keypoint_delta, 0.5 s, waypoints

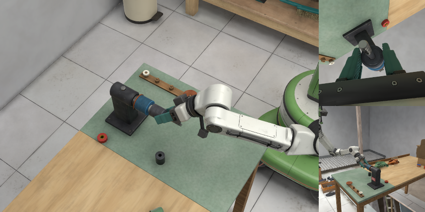R -30 1108 776, -74 64 20, -54 -37 -76, 42. Base. Camera 1256, -3 80 59, 100 4 0

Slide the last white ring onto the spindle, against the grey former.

R500500500510508514490494485 B500500500
